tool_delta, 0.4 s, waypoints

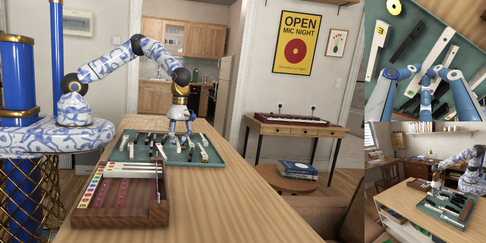R 0 282 907, 0 100 -1, -100 0 -10, 11, tips 0 -18 147, 8 7 145, -9 7 145. Base. Camera 1209, 2 22 98, 100 -8 0

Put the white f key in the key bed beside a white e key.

R509504473500500498489t500505497i497497498m503497498
